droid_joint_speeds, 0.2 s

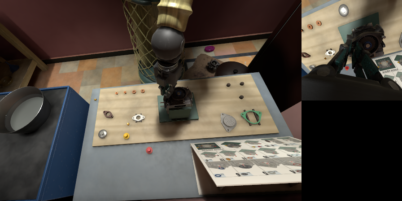R joints 131 8 -40 109 45 -35 7, 588 -599 177, 0 0 -100, 99 17 0, 13. Torso joints 742. Camera 785 -843 670, -39 29 -87, 74 67 -10

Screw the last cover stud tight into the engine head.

[0.23, 0.29, 0.29, -0.03, -0.77, 0.25, -1.40, 0.88, 0.000]
